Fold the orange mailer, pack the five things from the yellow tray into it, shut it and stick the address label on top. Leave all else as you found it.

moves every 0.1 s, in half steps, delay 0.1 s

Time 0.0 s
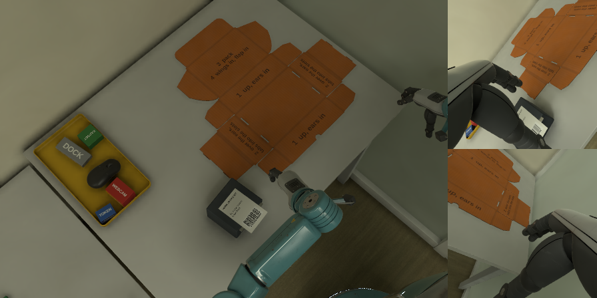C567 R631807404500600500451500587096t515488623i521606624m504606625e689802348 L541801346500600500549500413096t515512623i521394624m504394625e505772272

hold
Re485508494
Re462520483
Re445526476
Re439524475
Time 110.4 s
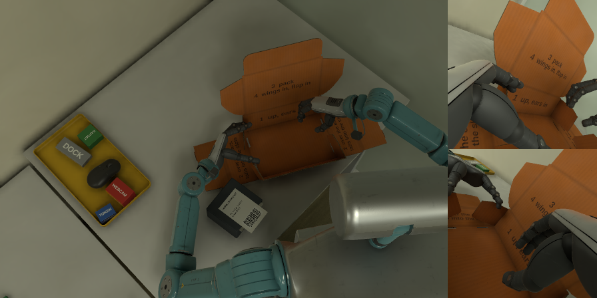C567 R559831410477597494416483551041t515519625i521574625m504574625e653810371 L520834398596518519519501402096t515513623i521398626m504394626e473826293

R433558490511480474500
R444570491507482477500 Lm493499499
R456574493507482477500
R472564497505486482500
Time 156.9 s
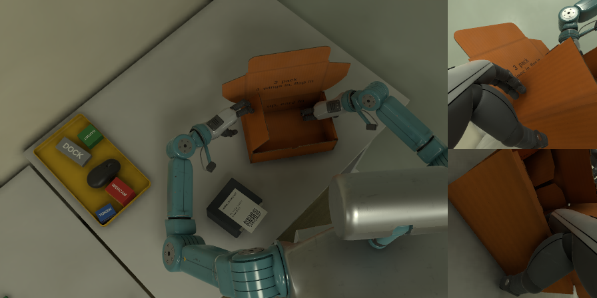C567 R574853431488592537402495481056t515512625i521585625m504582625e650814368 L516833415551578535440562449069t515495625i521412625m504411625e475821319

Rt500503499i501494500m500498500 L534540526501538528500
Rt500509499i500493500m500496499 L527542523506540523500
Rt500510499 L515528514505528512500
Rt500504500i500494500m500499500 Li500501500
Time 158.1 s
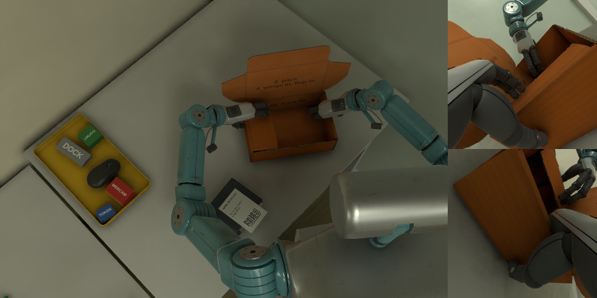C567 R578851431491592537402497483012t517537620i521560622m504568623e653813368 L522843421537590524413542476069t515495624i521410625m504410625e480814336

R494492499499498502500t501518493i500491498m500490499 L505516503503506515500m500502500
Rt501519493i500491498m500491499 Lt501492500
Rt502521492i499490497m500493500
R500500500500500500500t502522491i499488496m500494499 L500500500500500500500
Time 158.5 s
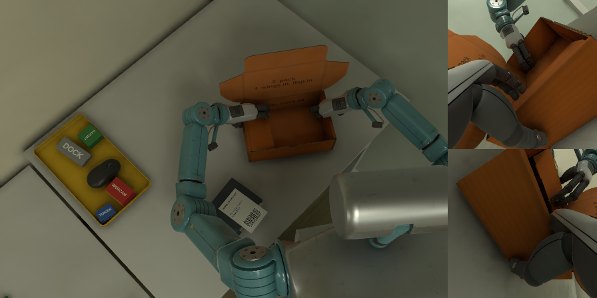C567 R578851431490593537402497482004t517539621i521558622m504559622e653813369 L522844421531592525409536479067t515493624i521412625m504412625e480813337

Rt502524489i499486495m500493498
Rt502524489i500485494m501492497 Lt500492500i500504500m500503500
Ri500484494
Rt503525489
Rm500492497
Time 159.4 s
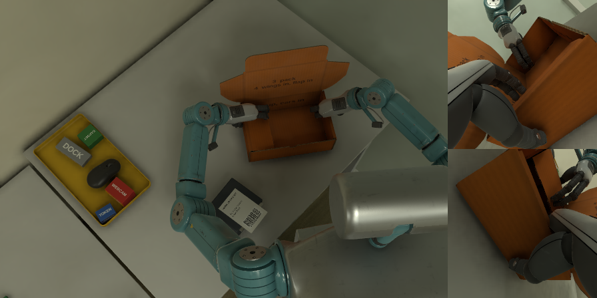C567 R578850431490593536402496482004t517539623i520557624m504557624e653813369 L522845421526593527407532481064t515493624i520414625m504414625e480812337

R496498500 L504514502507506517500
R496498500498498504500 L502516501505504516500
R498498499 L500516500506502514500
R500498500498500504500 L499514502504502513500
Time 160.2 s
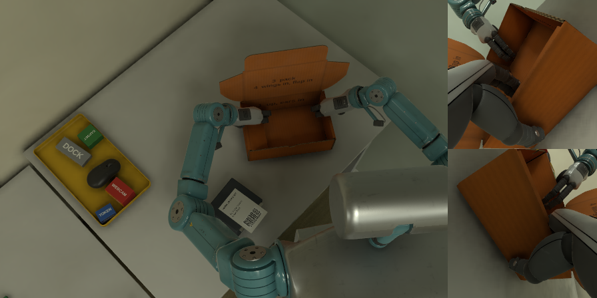C567 R578850431486593533402493481003t517539622i520558624m504558624e653813369 L521849422507594534402512487054t515486624i521416625m504417625e479812337

R504500502499500502500t501516493i500490496m500495498 L498508499504498509500t501491500i500508500m500505500
R502500501497500501500 L496508500503498508500t501490499i500509499m500505500
L496506500504498506500t501489499i500509500m500505500
R500498500499500502500 L496504500502498505500t501488498i500510499m500505499
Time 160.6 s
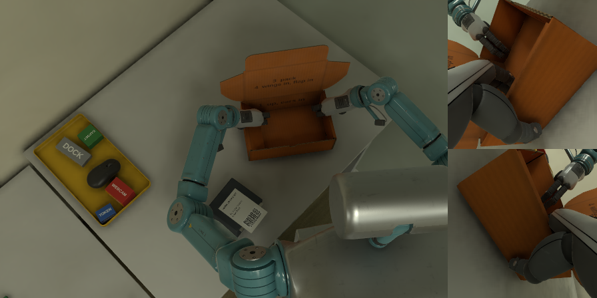C567 R579850431485593532402491480004t517539622i520558624m504558624e653812369 L520850422501593537401506486042t515479624i521422625m504423625e478813336

L496504500t501488498i500510499m500505499
Lt502487498i500510499m500505500
L498502499501500498500t502487498i500510499m500505500
Rt501518492i500488495 L496500498502502492500t502486497i499509498m500505500
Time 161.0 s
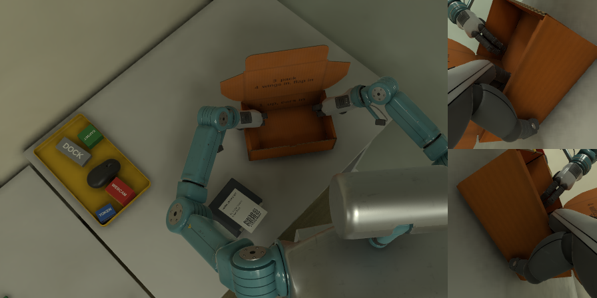C567 R579850431484593532402490480004t517539622i520558624m504558624e653813369 L519851422499593537401504485029t515473623i521429625m504429624e478813335

Rt502521491i500486494m501493497 L496500498504504488500t502485496i499510498m500505499
Rt502524489i499484493m501492497 L494500499504506488500t503484495i499510497m500505499
Rt502525487m501492496 L494500499504506488500t503483495i500511497m500505499
Rt502527487i499482492m500490496 L494500499505506487500t503483495i500513497m500505499
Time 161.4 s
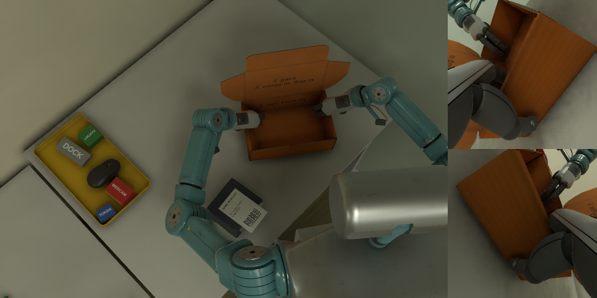C567 R579850431484593532402490480004t517539622i520558624m504558624e653813369 L518850421506592539401512489022t515469623i521432625m504433624e477813334

L496500498504504488500t502483495i500513497m500506499
L496500498503504490500t502482495i499514496m500507498
Rt502520492i499487495m501493497 L498500499502504492500t502481494i499516495m500508497
Rt501517493i499488495 Lt503479493i499517495m500509497
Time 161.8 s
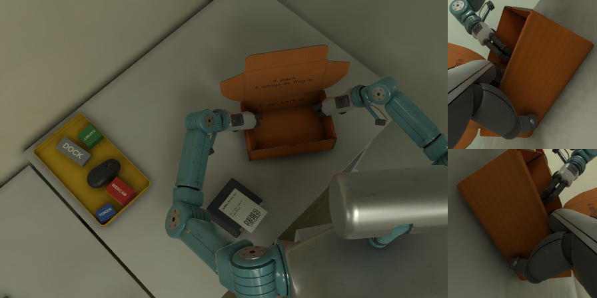C567 R579850431484593532402490480003t516540622i521558624m503558624e653813369 L517850421515590541402520492020t515468623i521432625m504433625e477814333

hold
L500500500t503478492i500518494
Lt503477491m501508496
Rt502520492i499487495 Lt503475491i500517494m501509497
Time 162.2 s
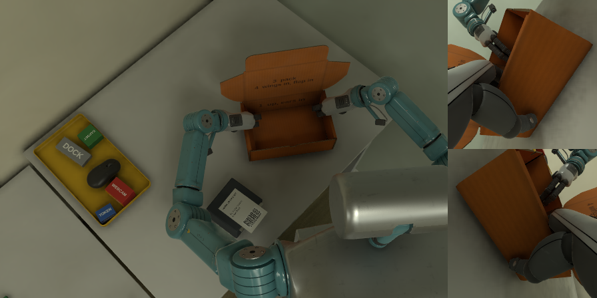C567 R579850431484593532402490480004t516539623i521558624m504558624e653813369 L517850421516590541402521493015t515466623i521436624m504436624e477814333

R498500499t502523490i499485494m500492497
Rt503526487i499483492m500491496 Lt502479492i499514495
Rt503528486i500483492 L511496505496502503500t501493497i499504498m500502499
Rm501491496 L519494512493502505500t500503500i500497501m500497500
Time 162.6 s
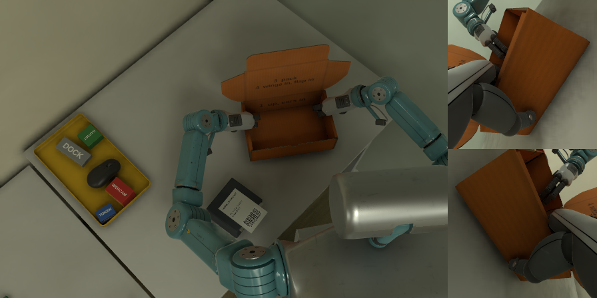C567 R579850431485593532402491481003t516538623i519557624m503557624e653813369 L517850421516590541402520493008t516463622i521440623m504440623e478814334

L522494514490500511500t500503500i500495501m500496500
L520496508490496515500t500501500i501494502m500495501
L512496504495496511500t500498499i500495500m500496500
Lt500499499i500494500m500495501
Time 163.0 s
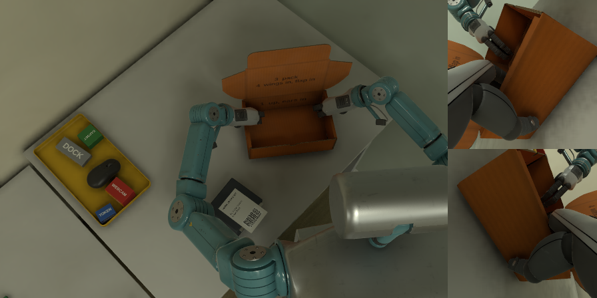C567 R579850431485593532402491481003t517538623i522556624m504556624e653813369 L519850423507593535401511490024t515474624i521436625m504436624e479811338

Lt500502499i500493500m500493501
Lt500503500i500494501m500494501
Lt500503500m500495501
Lt500502500i500498501
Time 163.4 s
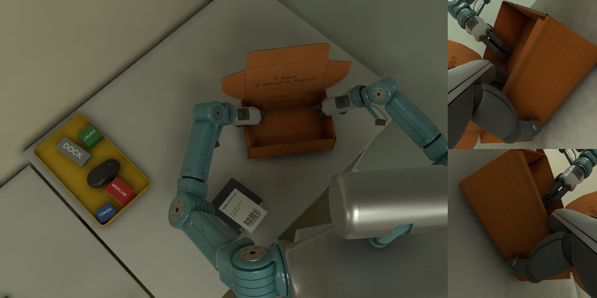C567 R579850431484593532402490481003t518539623i522557624m504557624e653813369 L520849423507593535401511490037t515480624i521428625m504429624e479811338

Rt501523490i498486494m500493497 L502500501
Rt500519492i498489495m500495497 L502500501499500502500
L500500500m500502500
L498502499501500503500t500499500m500505500
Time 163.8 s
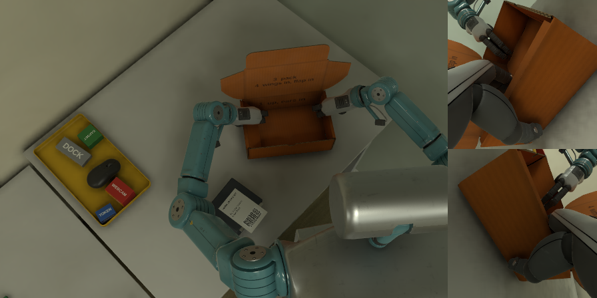C567 R578850431484593532402490481004t517539623i521558624m504557625e653813369 L520849423506594535401511490041t515483624i521426626m504427625e480811338

R500500500 L498504499504498506500
L498506499504496506500m500505500
L496506498504498506500t500494500i500505499m500501500
L494504499504498506500t501481497i500513497m500504498
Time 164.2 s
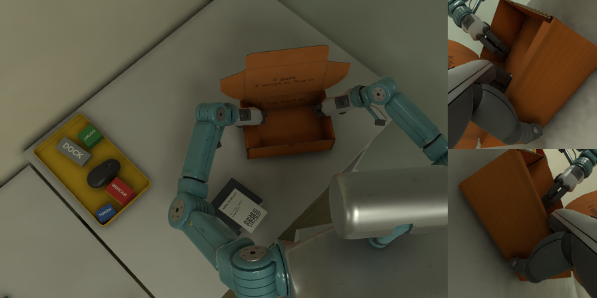C567 R578850431484593532402490480004t517539623i521558624m504558624e653813369 L520850423503593537401507489038t515482624i521426626m504431625e479812337

L496502500502498505500t502476494i499516496m500506497
L497502501t501485497i499509498m500504499
Rt501522490i499486494m501492497 L500500500t501487497i500505499m500502500
Rt502525488i499484493 L498500499500502496500t501486496i500505499m500501500
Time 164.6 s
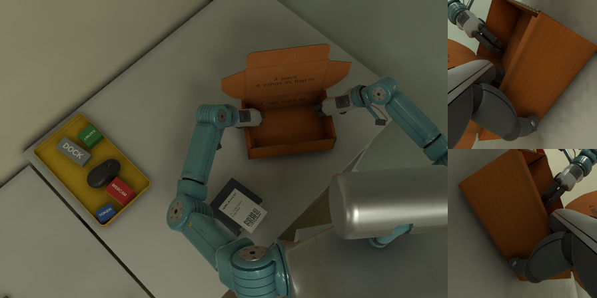C567 R579850431485593532402491481004t517539623i521558624m504558624e653813369 L518851423499593538401504488019t515471623i520438623m504436623e478812337

Rt502527486i499482492m501491496 L496498498500504491500t502483494i500508497m500503498
L496498498502504488500t502481493i500511496m500503498
L496498500505506487500t502481493i499512496m500504499
Rt502527487 L496498498505506487500t502477491i499517494m500509498
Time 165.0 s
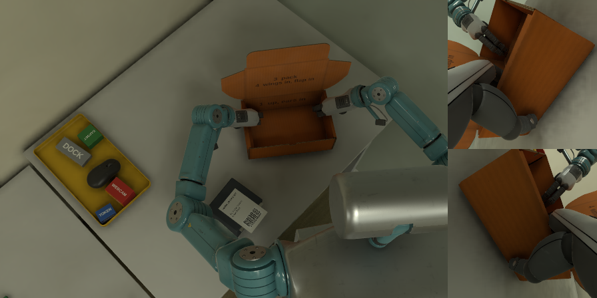C567 R579850431485593532402491481003t517539623i520557624m505557624e653813369 L517851423506592539401510490014t516467622i521438623m504438622e478812336

L496498498505506487500i499517494m500509498
L498500499504506488500t502478492i500517494m500509498
L500498500503504490500t502479492m500508498
L501498498501502494500t502479492i499514495
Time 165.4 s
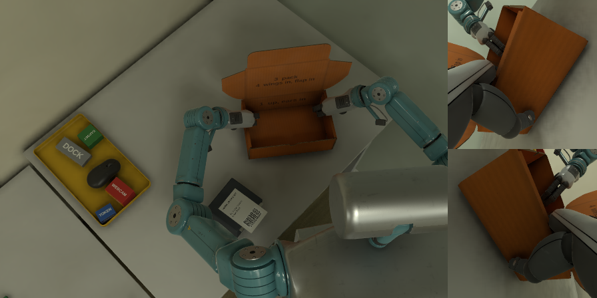C567 R579850431485593532402491481003t517539623i520557624m505557624e653813369 L516850423515590541402519494004t515463621i521444622m504443623e478813335

L503498499t502478491i499515494m501509497
Lt502477491i499516494
Lm501510496
Lt502478491i498514494
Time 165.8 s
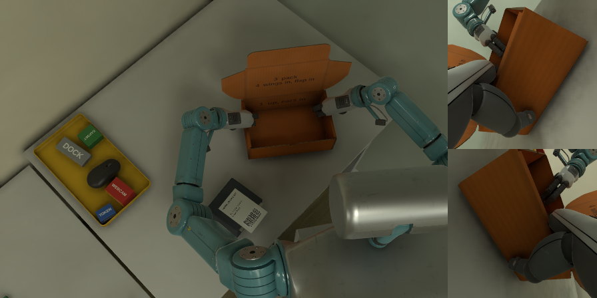C567 R579850431484593532402490481003t517539623i520557624m505557624e653813369 L516850423517590541402520495003t515463622i522444624m505444624e478813335

L504500497512500506500t501484494i499509496m500507497
L505500496528496512500t501489497i499506498m500506498
L504498493532494512500t500492498i500504499m500505498
L503498495530496511500t500493498m500504498
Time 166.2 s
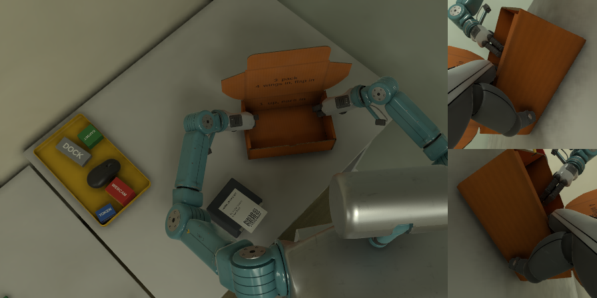C567 R579850431484593532402490480003t517539623i520557624m505557624e653813369 L516850422511585552401515495005t515464623i521444624m505444624e476816329

Rt502525488i500484493 L504506497524496510500t500495498i500503499
Rt501520492i500487495m499493497 L504512497519496507500t500495499i500501500m500503498
Rt501519492i500488495 L503514499513498505500t499496499
Rt501518492m500494497 L502518496512498504500t499494499m500503499
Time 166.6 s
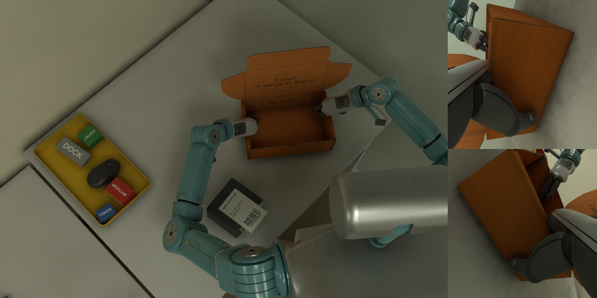C567 R579850431484593532402490480004t517539623i521558624m504557624e653813369 L517850422504576565401510494006t516466624i521444624m504445624e475819324

L502520496512500504500
L500522496511500505500
hold
L500522496t500493498i500503499m500502500
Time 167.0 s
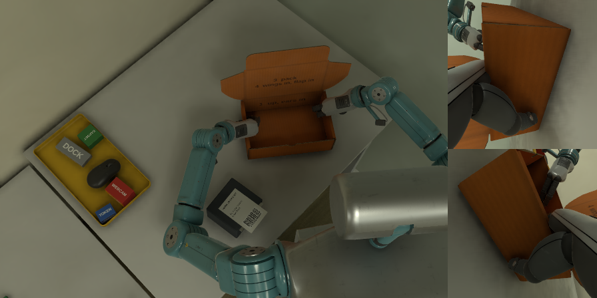C567 R579850431484593532402490480004t517539623i521558624m505557624e653813369 L517850423501574568401508493006t516466624i521444624m504445624e475820323

hold
Lt500494498
Rt501516494i499489496m500494498 Lt500493498
R497502501t500513495i499492497m500496498 L501512498504500500500t501489496i500505498m500503498
R497504501t500510496i500493497 L500502500500500500500
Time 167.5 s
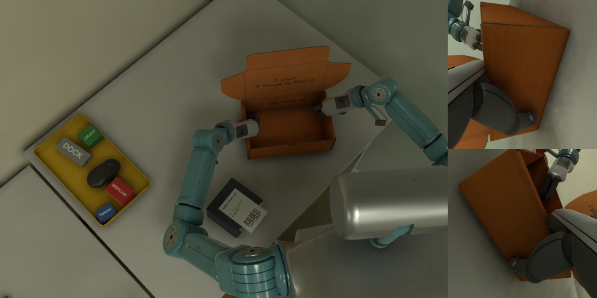C567 R579850431484593532402490481004t517538623i520558624m504557625e653813369 L517851422501574567401508492005t516466624i521445624m504445625e475820323

R490504506500496500500t500509497i500494498m500497499 L495500497503496499500t501488496i500506498m500504498
R481500511500490500500m500497499 L488500492504492500500m500504499
R474498516500484500500t500509497i500495498m500498499 L481500484503486499500
R468500519500482500500t500510497 L478500482503484499500
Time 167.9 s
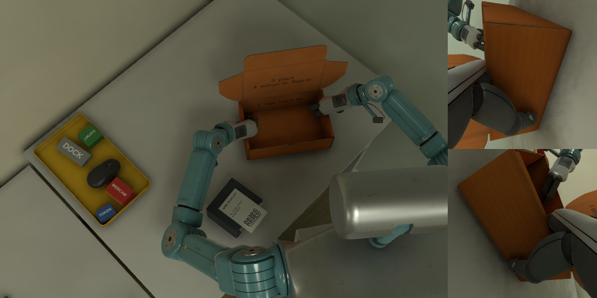C567 R575851433482593531404490474005t517537623i521558624m504557625e648811371 L514850421496575566401508486005t516465624i521446624m504445625e474820320

R462500521500482500500t500512496i500494498m500497499 L476502481503482499500
R463500519500482500500t500509497i500495498 L476502481503482499500
R468500518500484500500t500510497i500494498 L481502484503484499500
R476500512500488500500t500511497 L486500488502488501500
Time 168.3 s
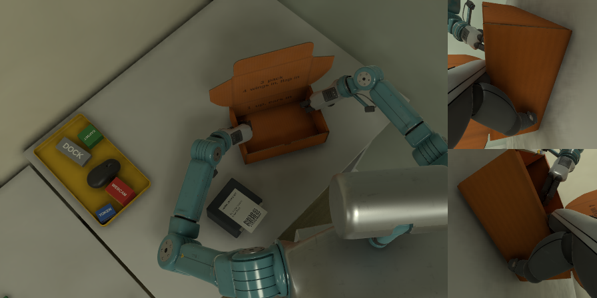C567 R568851437478593528408490462005t517538623i521558624m504557625e637806377 L509850417488574566404508473005t516466624i521446624m504445625e472822313

R485500508500492500500i499494498 L492500494502494501500
hold
hold
hold
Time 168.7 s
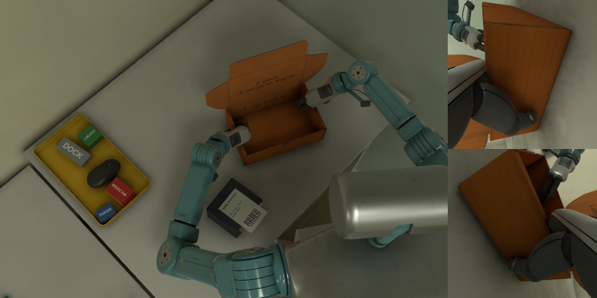C567 R566851438477593528410490459005t517538624i520558624m504558625e633803378 L507850416485574565405508470005t516466624i521446624m504445625e472822312

Rt500506498i500497499m500498499 Lt500493498i500503499m500502499
Rt500501500i500499500m500499500 Lt500499500i500501500m500501500
Rt500499500i500501500m500501500 Lt500501500i500499500m500499500
Rt500499500i500502500m500502500 L500502500t500501500i500498500m500498500
Rt500498500i500502500m500503500 Lt500501500i500497500m500497500
Rt500498500i500503500m500503500 Lt500502500i500497500m500497500
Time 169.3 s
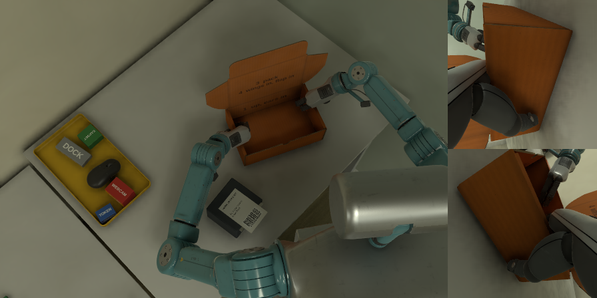C567 R566851438477593527410490459009t517536624i521560625m504559625e633803378 L508850416486574566405508470009t516468624i521444624m504444625e472822312

Rt499490500i500508500m500508500 Lt500508499i500491500m500489500
R500500500t499488500i500511500m500510500 Lt499515500i500485501m500486500
Rt499490500i500508500m500509500 Lt499517500i500481501m500482500
Lt500518500i500480500m500481500
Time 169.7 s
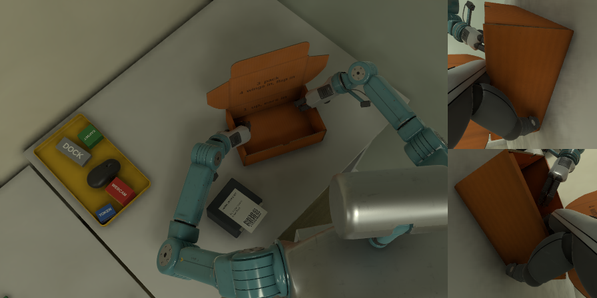C567 R566851438477593527410490459028t516526624i521569625m504568625e633804378 L508850416486574566405508470031t515479624i521432625m504432625e472822312

Ri500501501 Lt500517500i500481500m500481500
Li500485500m500485500
hold
hold
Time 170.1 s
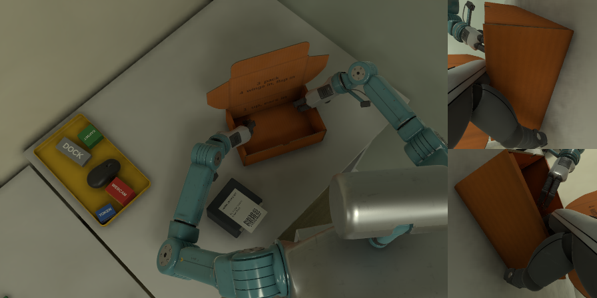C567 R566851438477593527410490459034t516523624i521571626m504572625e633804378 L508850416486574566405508470072t515497624i521410625m504410625e472822312

hold
hold
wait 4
R499488497500502500500 L499488502487500495500
R498462490501508498500 L500460509455504486500
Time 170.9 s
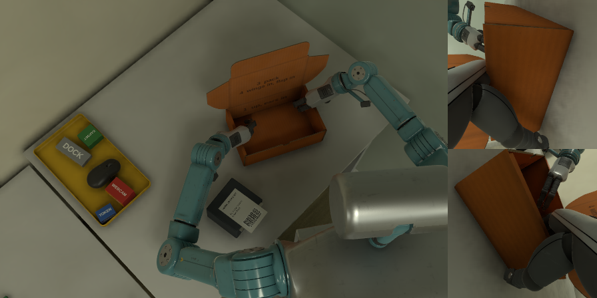C567 R566850438477593528409490459034t516523624i521571626m504572625e634804378 L508850416487577563405508470075t515499624i521408625m504408625e472821313

R500436487499510497500 L500428509442506481500
R505418487495508497500 L499406497450504483500
R514404487492510498500 L489400483466494487500
R527398482486520502500 L473402470480476487500
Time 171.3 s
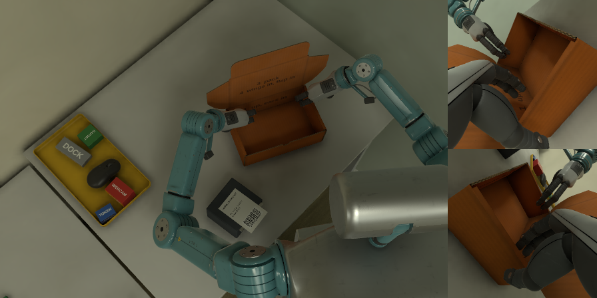C567 R567833435481595526406491466034t516523624i521571626m504572625e640801379 L507832414498594533406509468075t515499624i521408625m504408625e469810329

R539396482482536509500 L452414457489458487500
R551400479480558517500 L424434447495444488500
R563406478479572523500 L404452442497438489500
R575412478478578525500 L396464440497438489500
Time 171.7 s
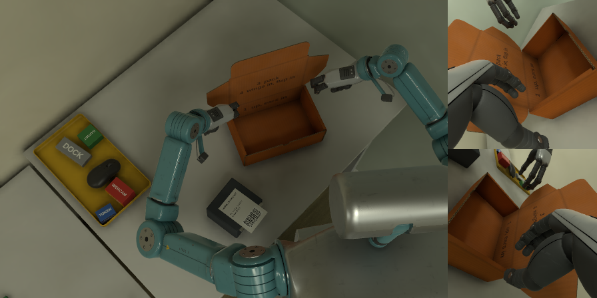C567 R578812431480596521403479506034t516523624i521571626m504572625e655801376 L492817403495596526425514435075t515499624i521408625m504408625e458806316

R588418478478578525500 L395470442497436489500
R597424478478576525500 L395476442497430489500
R603432479478572525500 L400478442496424487500
R608442479479570523500 L401480442496420487500e488488431
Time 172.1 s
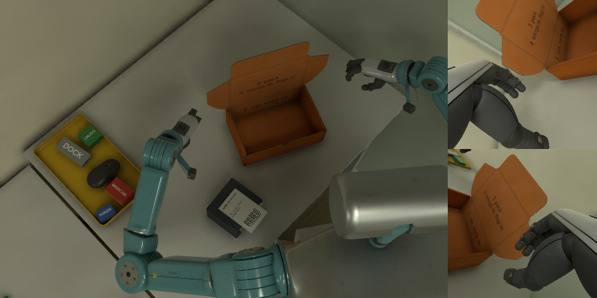C567 R598795426474595520427468560034t516523624i521571626m504572625e673801367 L470812390492598520468517407075t515499624i521408625m504408625e450800296

R590458483485556517500 L400482444496418487500e500502448
R547480493491530509500 L399484443496416487500e504506462
R512496499 L395488442494414486500e505506473
L393494441494414486500
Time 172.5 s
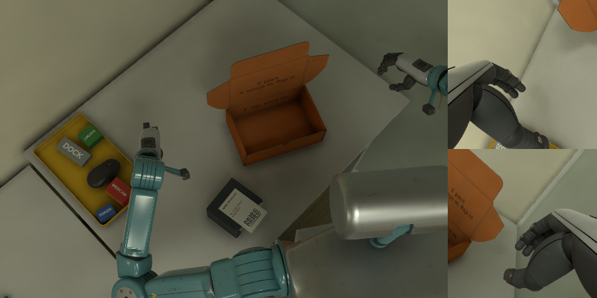C567 R610789424471594520448467579034t516523624i521571626m504572625e680800362 L448808378492599513530514406075t515499624i521408625m504408625e450801287

L415496452495430488500
L456500475498462495500
L488502494
hold
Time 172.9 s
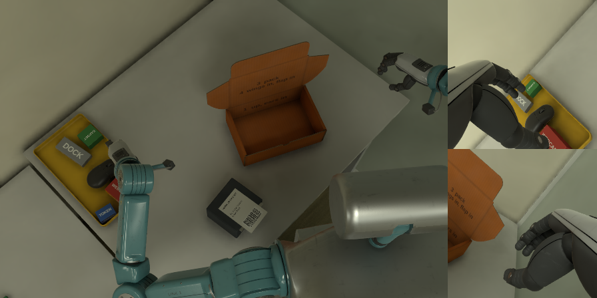C567 R610789424472594520448468579034t516523624i521571626m504572625e680799362 L437807371494599509559511420075t515499624i521408625m504408625e451801286

hold
hold
hold
R501500498
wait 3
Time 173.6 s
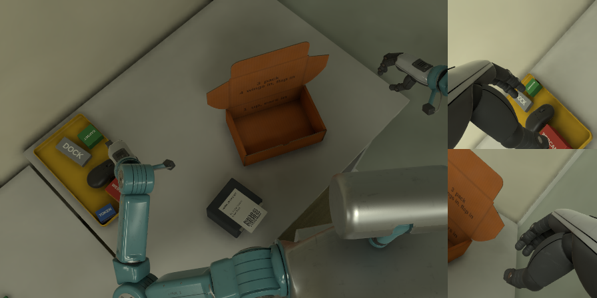C567 R610789423472594520447468579034t516523624i521571626m504572625e680799362 L437807371494599509559511420075t515499624i521408625m504408625e451801286

B499503501
B497515506
R498498499 B495530512
B492542517
B491546518
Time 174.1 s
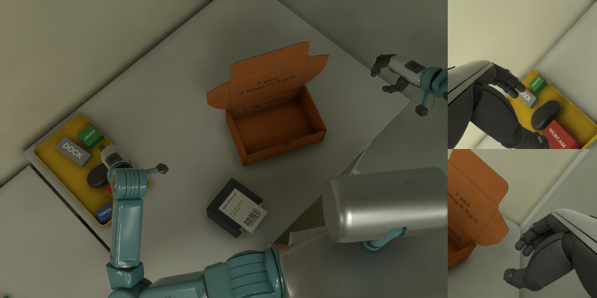C567 R598789421471594519446468577034t516523624i521571626m504572625e667799361 L427807365493599508561511421075t515499624i521408625m504408625e440801278

B492541516
B495529512
B498512505
hold
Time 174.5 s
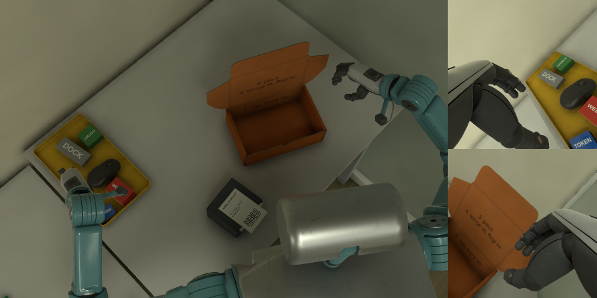C567 R576789415471594518442468575034t516523624i521571626m504572625e651799360 L407808351494599509564511424075t515499624i521408625m504408625e428801268

hold
hold
hold
hold
